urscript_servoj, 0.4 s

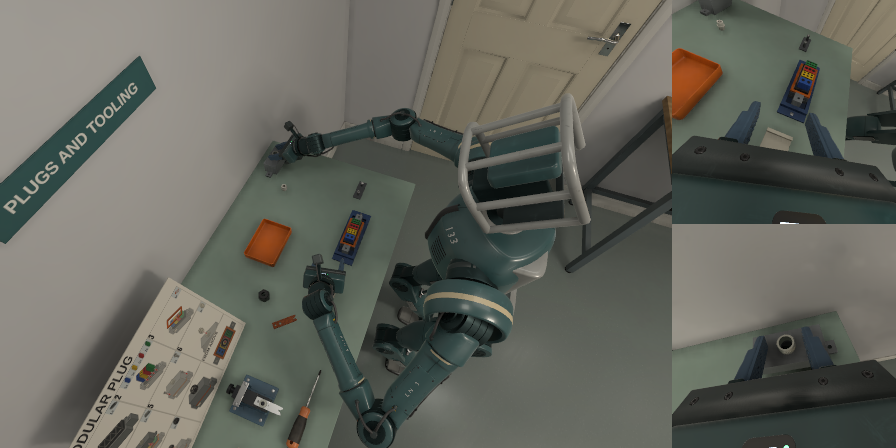R joints 76 31 -93 55 -142 32 60, 759 -278 68, 82 -5 -57, -6 -100 0, 48. L joints 28 52 -33 120 -86 61 -39, 404 107 123, 14 -81 -58, -98 -17 1, 63. Torso joints 382. Base. Camera 257 521 1096, 15 -48 -86, -94 -33 2
servoj([1.3247, 0.5375, -1.6312, 0.9554, -2.4736, 0.5539, 1.0513]) # right
rq_move(144) # right
servoj([0.4845, 0.9147, -0.5756, 2.0868, -1.5048, 1.0658, -0.6775]) # left
rq_move(109) # left
set_torso([0.382])
set_base([0.000, 0.000, 0.0000])

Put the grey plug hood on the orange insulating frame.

servoj([1.3185, 0.5215, -1.6331, 0.9271, -2.4674, 0.5497, 1.0426]) # right
